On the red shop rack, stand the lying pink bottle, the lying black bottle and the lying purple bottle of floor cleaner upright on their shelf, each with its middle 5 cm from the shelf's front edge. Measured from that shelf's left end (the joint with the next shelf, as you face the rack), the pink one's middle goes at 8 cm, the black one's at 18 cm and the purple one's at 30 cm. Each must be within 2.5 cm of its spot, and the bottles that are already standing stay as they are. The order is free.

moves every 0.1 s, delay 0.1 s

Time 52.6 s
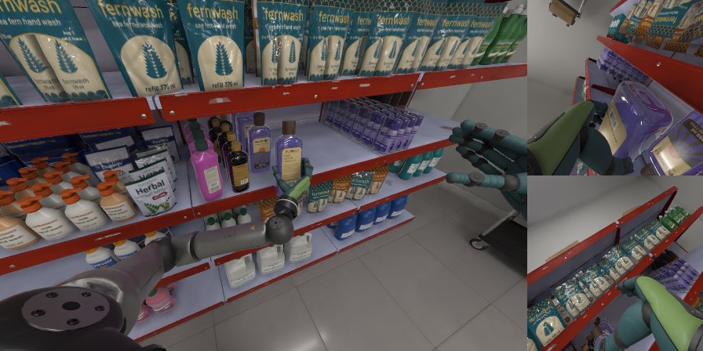C537 R581537313419492558557464574096t515488623i521606624m504606625r487607622l472604602e600626227 L520587372469462587406496465078t516498624i522405625m505404625r488406621l472407608e430620313

L483501504513493503500
L484501512509495502500
L486501519506497501500e490492504
L486501526e490489507
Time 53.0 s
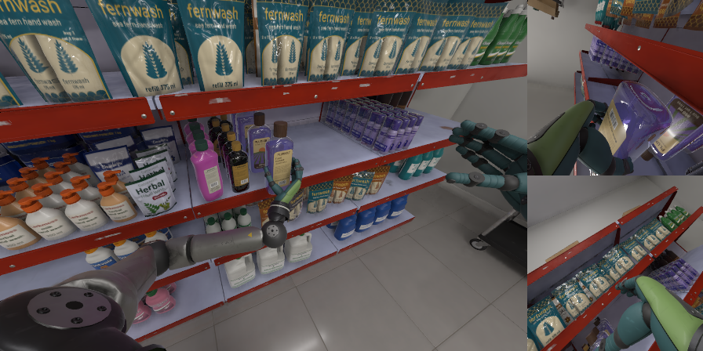C537 R581537313419492558557464574096t515488623i521606624m504606625r487607622l472604602e600626227 L513588377464449578409499458079t516498624i522405625m505404625r488406621l472407608e426618313

L487501530e491490506
L487501529e493491505
L489502526e494492505
L492500519e496494504
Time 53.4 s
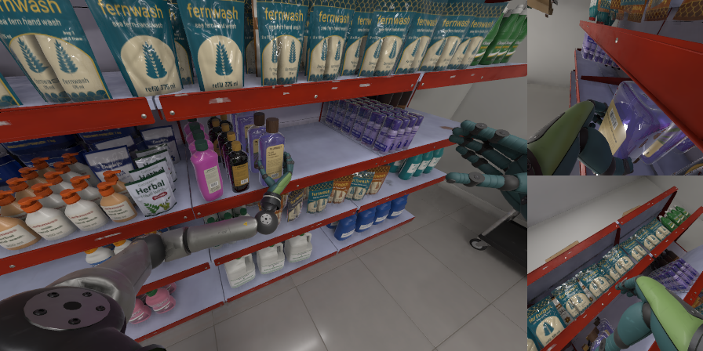C537 R581537313419492558557464574096t515488623i521606624m504606625r487607622l472604602e600626227 L507590389464448578410499457079t516498624i522405625m505404625r488406621l472407608e422615315

L495499512e498496503
Le499498502
L499498502
hold
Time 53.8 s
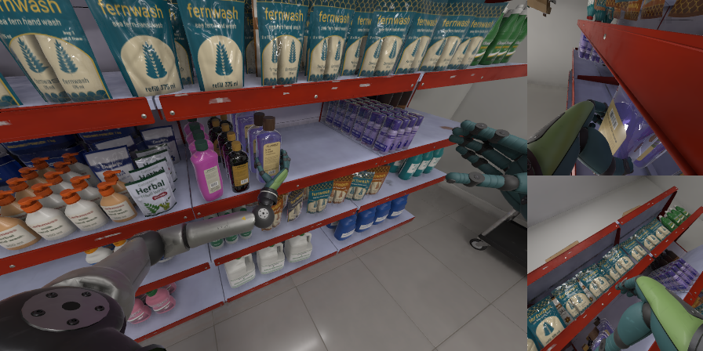C537 R581537313419492558557464574096t515488623i521606624m504606625r487607622l472604602e600626227 L506590392464449578410499457079t516498624i522405625m505404625r488406621l472407608e422614316

L499498500
hold
hold
L500499499
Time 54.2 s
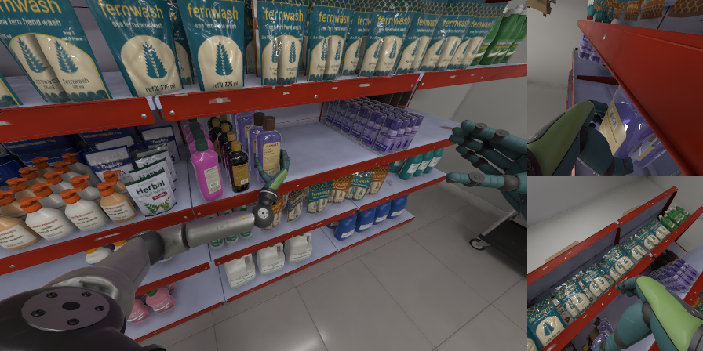C537 R581537313419492558557464574096t515488623i521606624m504606625r487607622l472604602e600626227 L506590392464449578410499457079t516498624i522405625m505404625r488406621l472407608e422614315

hold
hold
hold
L500499500
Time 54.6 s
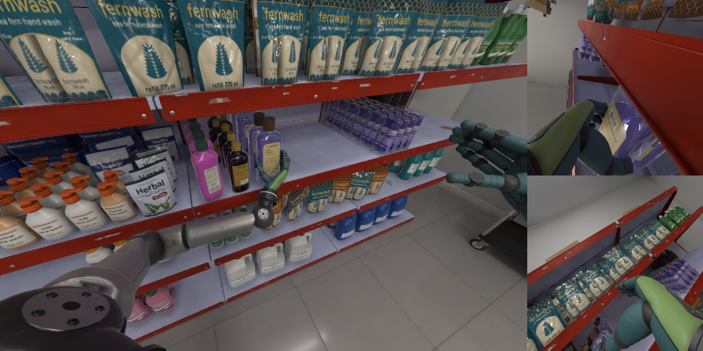C537 R581537313419492558557464574096t515488623i521606624m504606625r487607622l472604602e600626227 L506590392464449578410499457079t516498624i522405625m505404625r488406621l472407608e422614315

L500501501
L500503502
L500503502
L500503501
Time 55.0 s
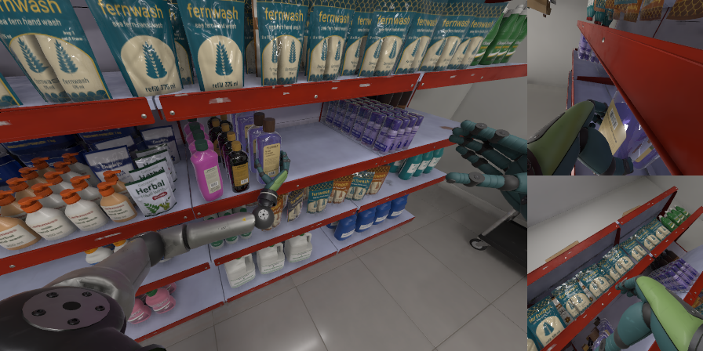C537 R581537313419492558557464574096t515488623i521606624m504606625r487607622l472604602e600626227 L506592392464448578410499457079t516498624i522405625m505404625r488406621l472407608e422614315

L500503501
L500504501
L500498500
Lt499451491i499525500r502509501
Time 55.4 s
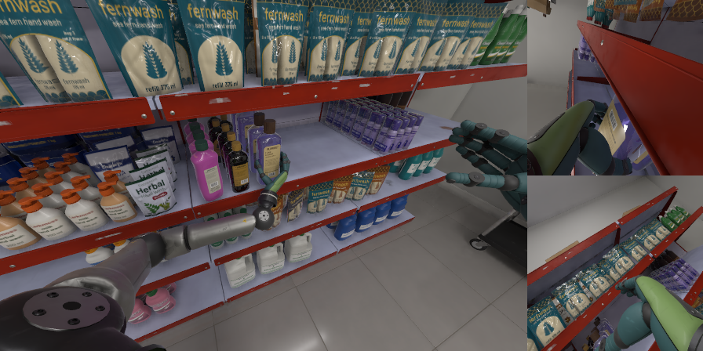C537 R581537313419492558557464574096t515488623i521606624m504606625r487607622l472604602e600626227 L506593393464449578409499457079t514498624i522405625m504404625r488406621l472407608e422615315

hold
hold
hold
hold
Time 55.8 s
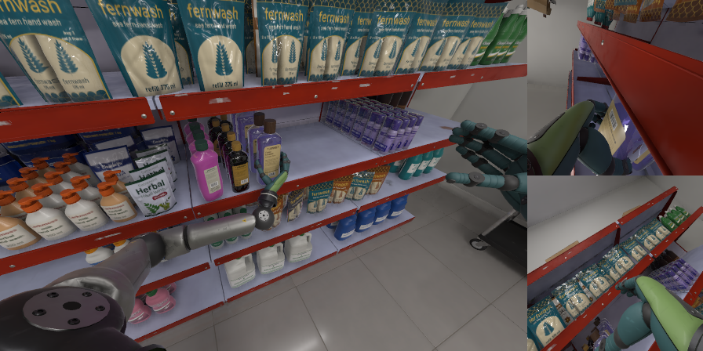C537 R581537313419492558557464574096t515488623i521606624m504606625r487607622l472604602e600626227 L506593392464448578410499457079t514498624i522405625m505404625r488406622l472407608e422615315

L501500500t500463496i499519501m500512500r501506501
L501500501t499487500i499506501m500504500r500502500
L501499501t500501500i500499500m500499500r500499500
Li500499500m500499500r500499500l500499499
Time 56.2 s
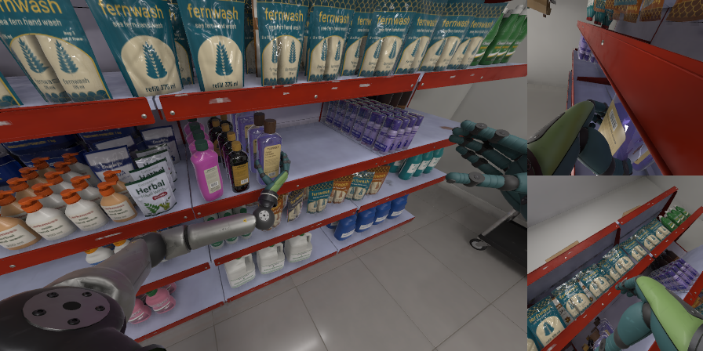C537 R581537313419492558557464574096t515488623i521606624m504606625r487607622l472604602e600626227 L506593393464448578410499457082t515501624i522404625m505403625r488405621l472407608e423615315

Lt499500500i500499500m500498500r500498500l500498499
L501500498t499499500i500498500m500498500r500497500l500497499
L502499495t499503500i500495500m500495500r500494500l499493497
L504499491t499509499i499494500m499492500r500490500l500492497
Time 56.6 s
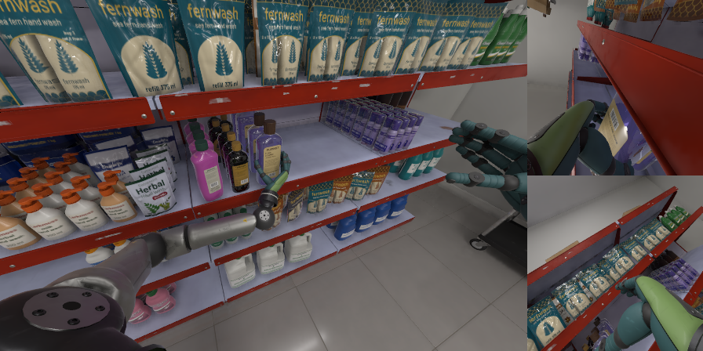C537 R581537313419492558557464574096t515488623i521606624m504606625r487607622l472604602e600626227 L507592392464448578410499457090t515505624i522400625m505400625r488401622l472406607e423615315

L508499485t499511498i499494499r500493500l500492496
L511498478t500507499r500496500l500492496
L513497471t501501500
L515497467t501498501r500499500
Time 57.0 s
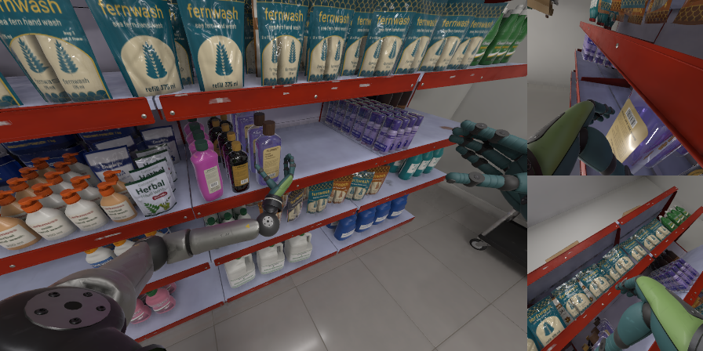C537 R581537313419492558557464574096t515488623i521606624m504606625r487607622l472604602e600626227 L511591382464448578409499458096t515515622i521394624m504394625r488394622l472396603e425618313

L517496464
L518495461e516511494
L517495463t500499500
L515495468
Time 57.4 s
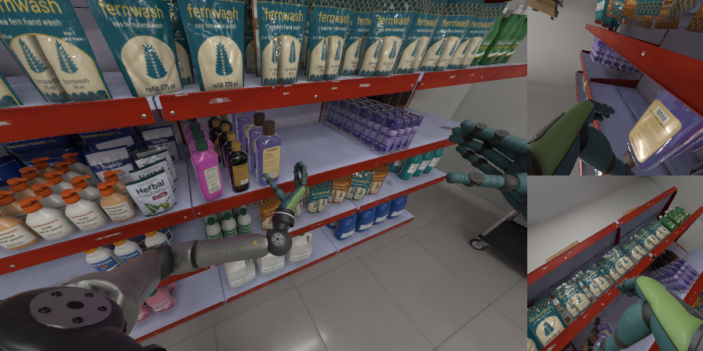C537 R581537313419492558557464574096t515488623i521606624m504606625r487607622l472604602e600626227 L519589366464449578409499458096t515512623i521394624m504394625r488393622l472396602e431623310

L511496477
L507497485
L503498493
hold
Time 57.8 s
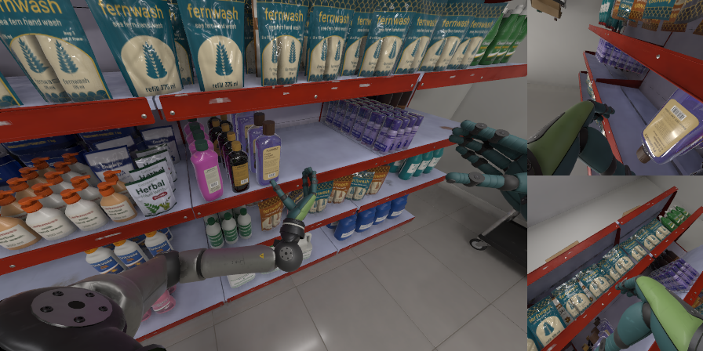C537 R581537313419492558557464574096t515488623i521606624m504606625r487607622l472604602e600626227 L522588359464448578409499458096t515512623i521394624m504394625r488393622l472396602e435626308

hold
hold
hold
L500501501
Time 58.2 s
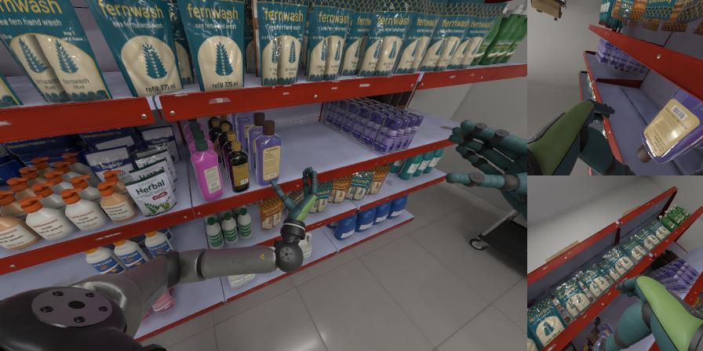C537 R581537313419492558557464574096t515488623i521606624m504606625r487607622l472604602e600626227 L522588359464448578409499457096t515512623i521394624m504394625r488393622l472396602e435626308

L501501502
hold
hold
hold
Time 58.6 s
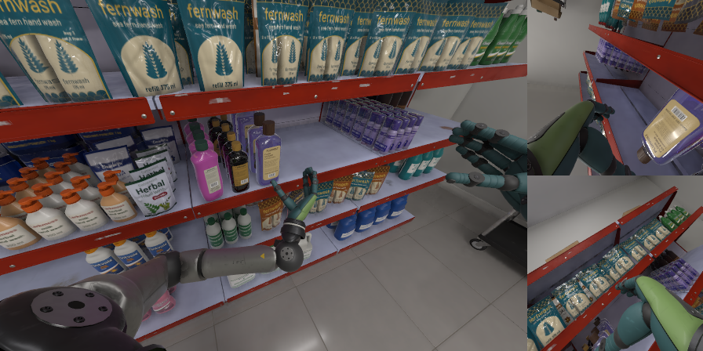C537 R581537313419492558557464574096t515488623i521606624m504606625r487607622l472604602e600626227 L522588359464448578410499457096t515512623i521394624m504394625r488393622l472396602e436626308

hold
hold
hold
hold
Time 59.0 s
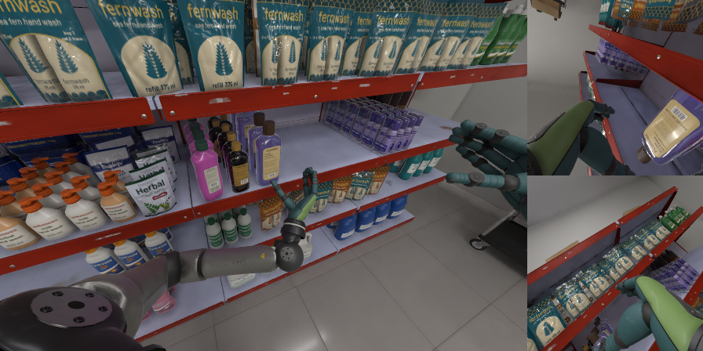C537 R581537313419492558557464574096t515488623i521606624m504606625r487607622l472604602e600626227 L522588359464448578410499457096t515512623i521394624m504394625r488393622l472396602e436626308

hold
hold
hold
hold
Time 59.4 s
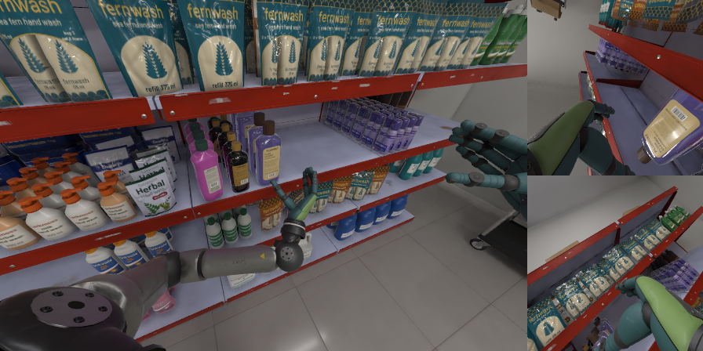C537 R581537313419492558557464574096t515488623i521606624m504606625r487607622l472604602e600626227 L522588359464448578410499457096t515512623i521394624m504394625r488393622l472396602e436626308

done
